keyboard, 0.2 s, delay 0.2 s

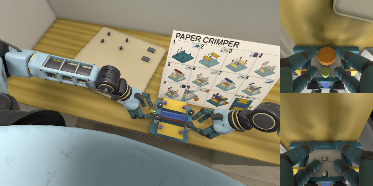R 236 547 135, -48 87 12, -25 0 -97, 24, tips 19 -20 131, 19 20 131, -19 21 132, -19 -18 131. L 23 536 192, 54 83 -14, 25 0 97, 28, tips 19 22 131, 19 -22 131, -19 -22 131, -19 22 131. Base. Head 19 63. Camera 598, 0 89 45, 100 0 0

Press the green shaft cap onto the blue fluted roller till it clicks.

R> d19 r32 s5 z35 L> x13 thumb 0 -3 0 index 0 6 0 middle 0 2 0 ring 0 -2 0
